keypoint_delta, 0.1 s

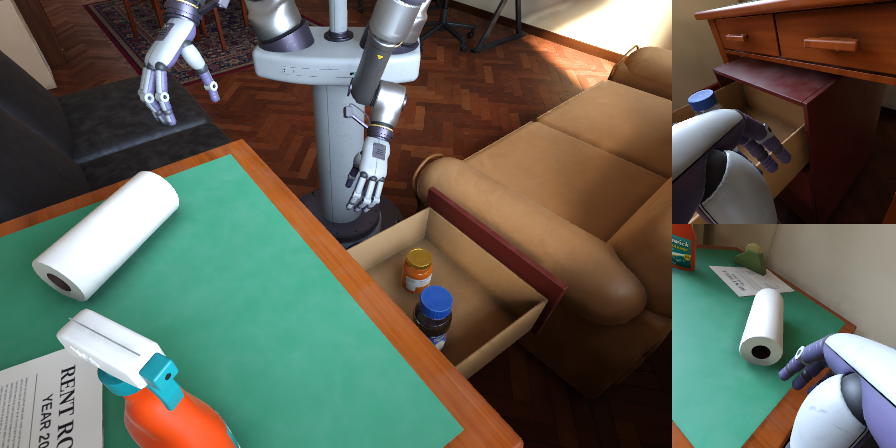R -292 373 714, 16 98 -14, -63 -1 -78, 93, tips 16 -4 137, 28 106 138, 5 107 138, -17 107 134. L 22 656 773, -42 91 -5, -10 1 100, 72, tips 17 -7 136, 27 -95 138, 5 -96 138, -16 -96 134. Camera 1255, -2 70 71, 100 3 0

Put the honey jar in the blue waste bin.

R500500500503500503497500496t500501500i500500500m500500500r500500500 L499496498500500498502500499t500499500i500500500m500501500r500500500
